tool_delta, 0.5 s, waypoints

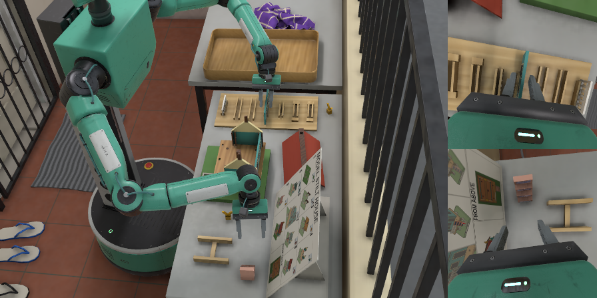R -36 1503 996, -1 93 -36, -100 0 2, 66. L 44 1522 1632, -6 93 -35, -99 -1 15, 28. Base. Camera 1595, -6 74 67, 100 8 0

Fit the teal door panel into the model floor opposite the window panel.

R500500500 L499500505500500500472 B500500500
